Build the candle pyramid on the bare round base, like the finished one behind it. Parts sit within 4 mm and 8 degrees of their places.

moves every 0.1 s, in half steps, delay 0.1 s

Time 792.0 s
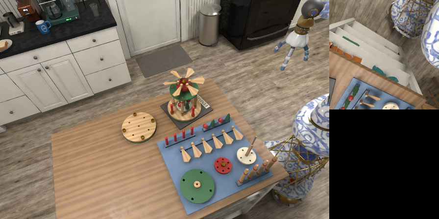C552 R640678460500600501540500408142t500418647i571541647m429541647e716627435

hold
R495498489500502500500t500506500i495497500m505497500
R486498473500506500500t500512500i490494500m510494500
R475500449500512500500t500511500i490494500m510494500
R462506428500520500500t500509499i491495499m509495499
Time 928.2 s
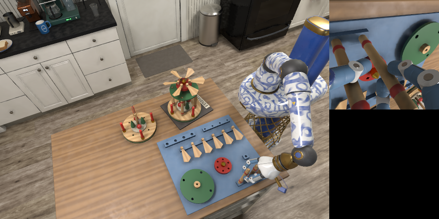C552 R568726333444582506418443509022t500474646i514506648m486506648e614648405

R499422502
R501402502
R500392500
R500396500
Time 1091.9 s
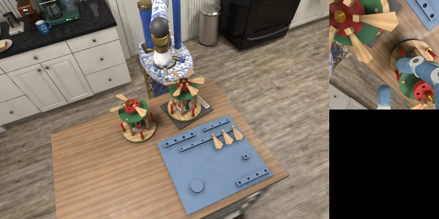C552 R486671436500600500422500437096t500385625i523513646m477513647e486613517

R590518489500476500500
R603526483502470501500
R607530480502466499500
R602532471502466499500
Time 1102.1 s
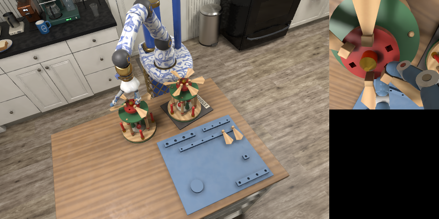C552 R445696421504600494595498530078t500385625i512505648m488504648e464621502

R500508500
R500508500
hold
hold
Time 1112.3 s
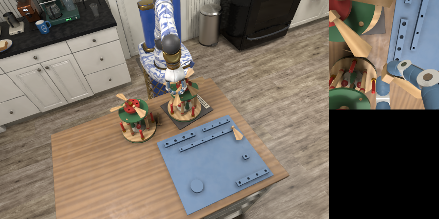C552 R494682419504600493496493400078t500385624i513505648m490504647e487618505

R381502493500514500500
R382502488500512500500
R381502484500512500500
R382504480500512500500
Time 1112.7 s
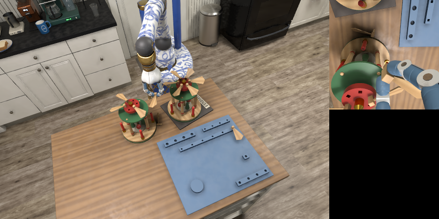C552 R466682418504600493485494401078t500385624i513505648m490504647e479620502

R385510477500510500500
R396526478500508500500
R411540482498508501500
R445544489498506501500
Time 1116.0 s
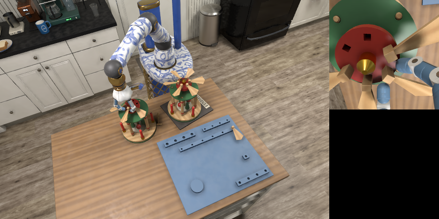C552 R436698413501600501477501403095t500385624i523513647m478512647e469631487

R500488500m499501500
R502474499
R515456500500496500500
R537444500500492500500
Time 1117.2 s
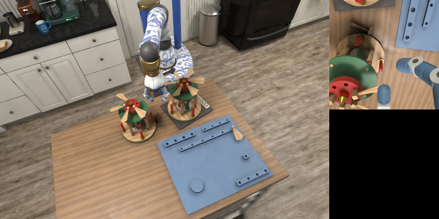C552 R482679411500600499500499400096t500385624i523513647m477513647e485625492

R620492497499480498500
R620494497499480498500
R620500497499482498500
R620502499498482499500
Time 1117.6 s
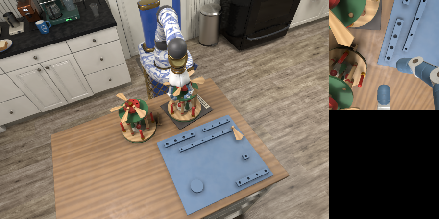C552 R504678410501600499513498401096t500385624i523513647m477513647e492627491

R620510497498482501500
R618516497498482501500
R615526496498482499500
R613534496499484498500
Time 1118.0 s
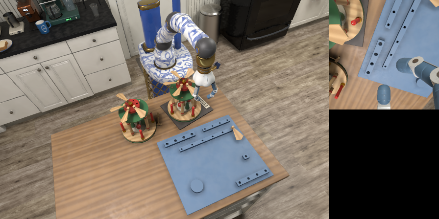C552 R530681409500600497526497403096t500385624i523513647m477513647e502633486

R610548498499486498500
R603562497498488499500
R591574499498492499500
R580584498
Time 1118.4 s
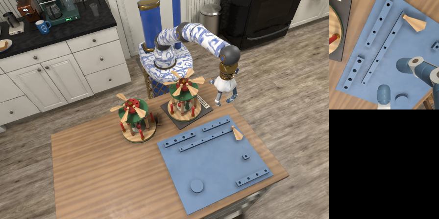C552 R553692408501600497535497406096t500385624i523513647m477513647e514644481

R570596497499498498500
R558604498
R541608499
R531612499
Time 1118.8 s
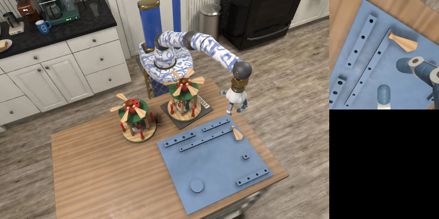C552 R568717407501600497536497407096t500385624i523513647m477513647e524656478

R521604500
R512592499
R504574499
R502558499
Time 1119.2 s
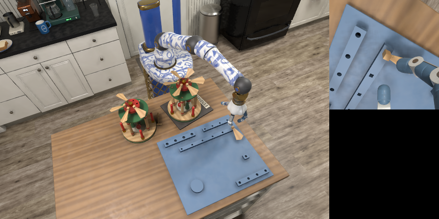C552 R571735407501600497536496407096t500385624i523513647m477513647e526661477

R501532502
R501510502
hold
hold
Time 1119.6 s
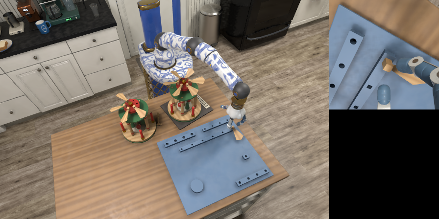C552 R571741407501600496536496407096t500385624i523513647m477513647e527662477

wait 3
R498498499
hold
R500498500
hold
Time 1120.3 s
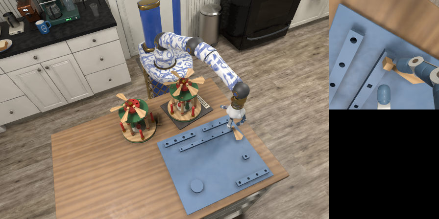C552 R571741407501600496536496407096t500385624i523513647m477513647e526662476

hold
R500514500
R499528502
R499534502
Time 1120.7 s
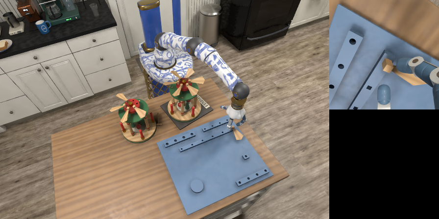C552 R571744407501600496536496407096t500385624i523513647m477513647e527663476

R501530502
R500518500
hold
hold
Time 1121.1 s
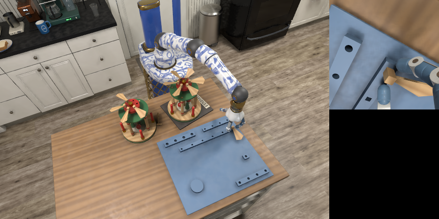C552 R571748407501600496537496407096t500385624i523513647m477513647e527665476

hold
Ri495497501m505497501
hold
Ri495497501m505497501
Ri493496500m507496500
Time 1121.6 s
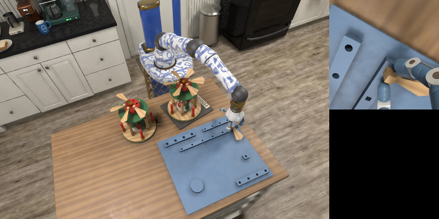C552 R571748407501600496537496407091t500385624i519511648m481511648e527665476

Ri493496499m507496499
Ri492495498m508496498
Ri491495497m509495497
Ri491495497m509495497
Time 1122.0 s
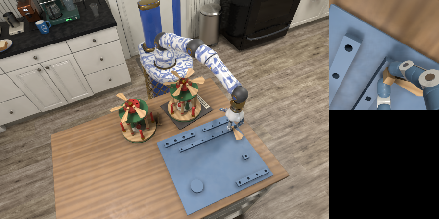C552 R571748407501600496537496407080t500385624i513506647m488506647e527665476

Ri491496496m509496496
hold
Ri491498496m509498497
Rm508499497
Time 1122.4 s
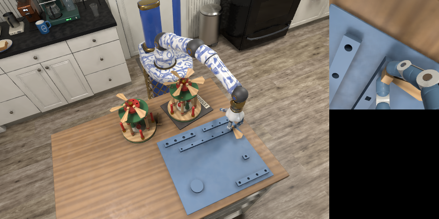C552 R571748407501600496537496407078t500385624i512505647m489504647e527665476

R499498502
R499484502
R500464500
R500436500
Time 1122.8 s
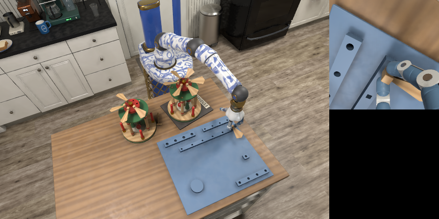C552 R571746408501600496537496407078t500385624i512505648m489505648e527664476

R500420500
R498412501
R498416501
R500434500
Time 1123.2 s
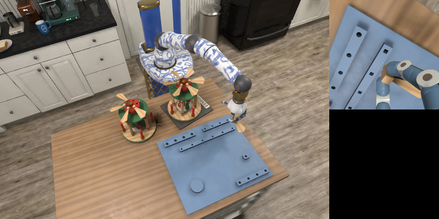C552 R571729407502600496536496407078t500385624i512505647m489505647e526659478

R500456500
R500478500
hold
hold
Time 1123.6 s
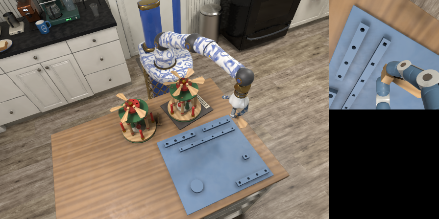C552 R571721407501600496536496407078t500385624i512505647m489505647e525658478

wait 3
B500498500
B500494500
B500487500
B500479500
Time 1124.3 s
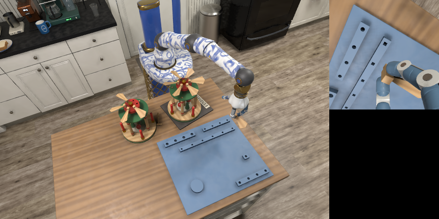C552 R570721407501600496536496407078t500385624i512505647m489505647e524658478

B500472500
B500466500
B499460500
B499454501
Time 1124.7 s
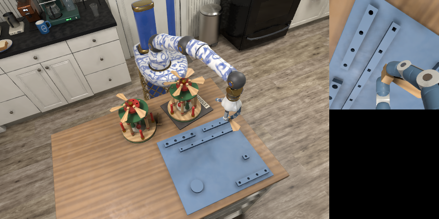C552 R560721403501600496536496407078t500385624i512505647m489505647e514658473

B500449501
B500446500
B499442500
B499439500
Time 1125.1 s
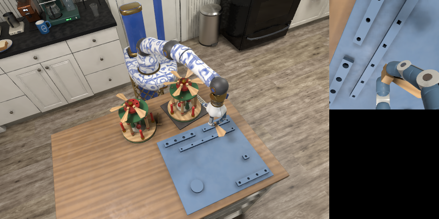C552 R540721396501600496536496407078t500385624i512505647m489505647e494658466

B500437500
B500436500
B499436501
B499436501
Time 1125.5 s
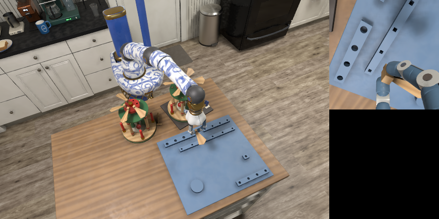C552 R515721386501600496536496407078t500385624i512505647m489505647e469658456

B500437500
R500500500 B500439500
B499442500
B499445500
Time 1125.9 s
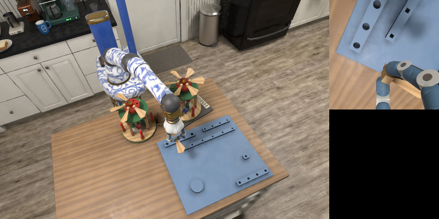C552 R490721376501600496537496407078t500385624i512505647m489505647e444658447

B500450500
B500455500
B500460500
B500466500
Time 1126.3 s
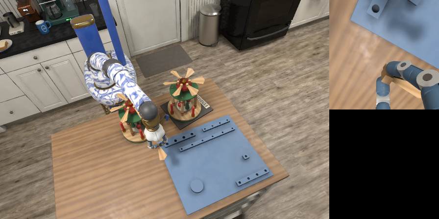C552 R469721369501600496537496407078t500385624i512505647m489505647e423658439

B500473500
B499480500
B499487501
B500494500
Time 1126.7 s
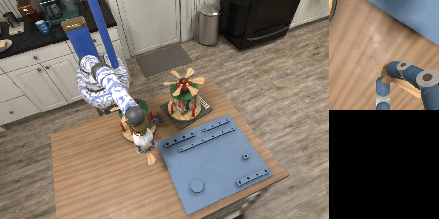C552 R458721364501600496537496407078t500385624i512505647m489505647e412658435

hold
hold
hold
hold
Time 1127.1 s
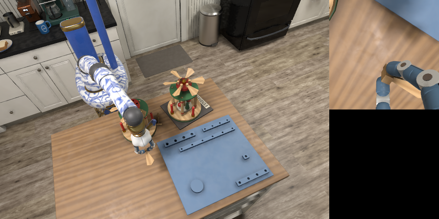C552 R457721364501600496537496407078t500385624i512505647m489505647e411658434

hold
R501480502
R502456508500498500500
R505432524500492500500
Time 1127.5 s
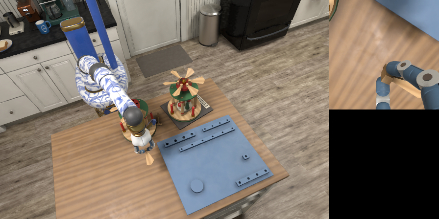C552 R457719364501600496537496407078t500385624i512505647m489505647e411658434

R510418541500480500500
R516420554502464499500
R518434561502450501500
R516448564502442501500
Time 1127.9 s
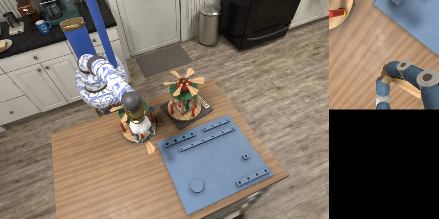C552 R459704372502600497550496414078t500385624i512505647m489505647e410650439

R516456564504442499500
R513460561504442499500
R508464558502442499500
R505466559501442498500
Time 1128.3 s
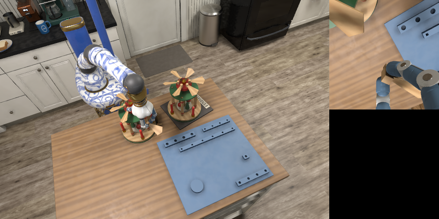C552 R463694385503600500582497442078t500385624i512505647m489505647e408640446

R498466557503442497500
R492466552503442497500
R487466549501442498500
R481466549501442498500
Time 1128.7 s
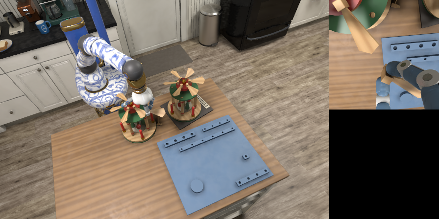C552 R463686397505600503598496483078t500385624i512505647m489505647e403632453

R475466549501442496500
R471466544501442496500
R467466543501442496500
R462468540501442496500
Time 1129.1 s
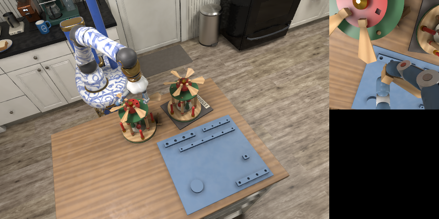C552 R458679407506600505596493526078t500385624i512505647m489505647e395624460

R455470540501442496500
R452478543501442496500
R450492544500442494500
R453518540500442494500
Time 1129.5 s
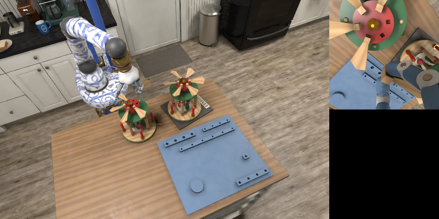C552 R449673417507599508576490564078t500385624i512505647m489505647e386617468

R461544536500442494500
R472566525500446494500
R483576513500450494500
R492566507499466496500
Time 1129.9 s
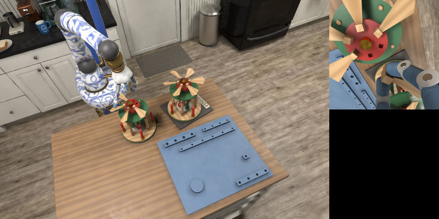C552 R441682424508599511543487589078t500385624i512505647m489505647e379613476

R496548501499484498500
R498524501
hold
R500500500500500500500
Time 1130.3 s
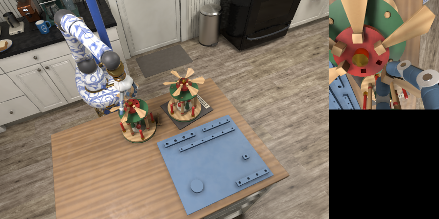C552 R440692425509599512527486595078t500385624i512505647m489505647e379614475

hold
hold
R501502498495500497500
R502506493490500495500
R502508493490502493500
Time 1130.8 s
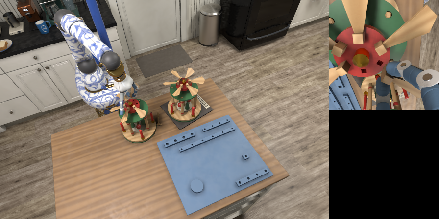C552 R440693425509599511527487595078t500385624i512505647m489505647e378614475

R502506493491502492500
R503504495494500493500
hold
hold
